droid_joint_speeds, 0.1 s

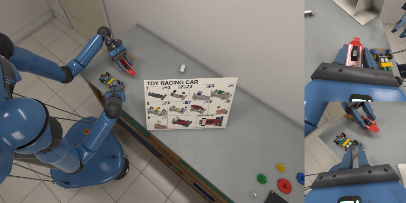R joints -8 -14 139 40 -84 139, 399 -24 99, 41 71 -57, 87 -50 0, 20. L joints 5 16 98 58 -105 109, 532 73 73, 6 -82 -57, -100 -6 -1, 46. Torso joints 557. Base. Camera 254 -555 1002, 25 35 -90, 79 -61 -2

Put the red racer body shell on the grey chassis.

[-0.01, -0.01, 0.01, 0.00, 0.00, 0.00, 0.78, 0.40, -0.57, 0.86, 0.06, -0.16, 0.27, 0.61, 0.000, 0.000, 0.000, 0.00]
